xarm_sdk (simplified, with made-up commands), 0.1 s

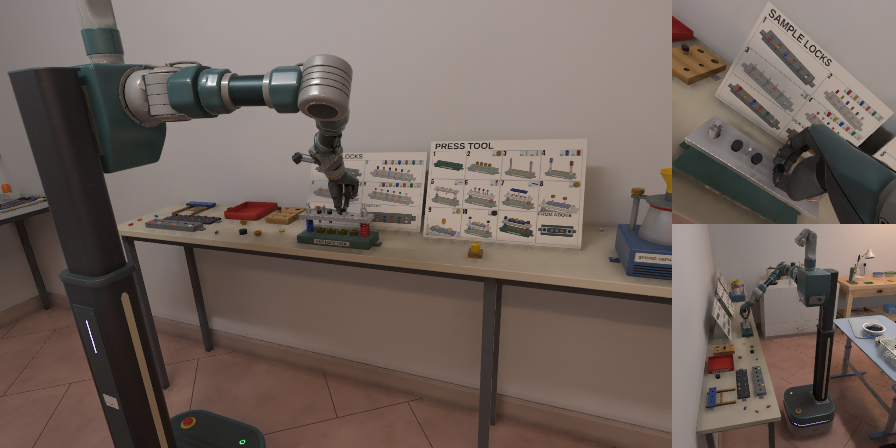R 465 -351 112, 3 4 -100, 100 -1 3, 7, tips 15 35 125, 24 57 126, 6 56 125, -10 43 56, -22 41 51. Base. Camera -623 -864 457, 85 42 -31, 42 -91 -8
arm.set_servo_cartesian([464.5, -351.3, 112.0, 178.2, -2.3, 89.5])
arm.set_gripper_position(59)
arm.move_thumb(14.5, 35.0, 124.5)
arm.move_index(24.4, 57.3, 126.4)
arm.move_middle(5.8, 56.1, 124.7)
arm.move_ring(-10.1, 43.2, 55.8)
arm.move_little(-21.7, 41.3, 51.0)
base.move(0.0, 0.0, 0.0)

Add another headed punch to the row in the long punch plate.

arm.set_servo_cartesian([463.9, -351.1, 105.8, 178.2, -2.3, 89.5])
arm.set_gripper_position(0)
arm.move_thumb(17.9, 49.8, 119.5)
arm.move_index(21.9, 46.9, 122.4)
arm.move_middle(6.2, 51.0, 121.8)
arm.move_ring(-10.2, 43.5, 55.6)
arm.move_little(-21.3, 41.3, 51.0)
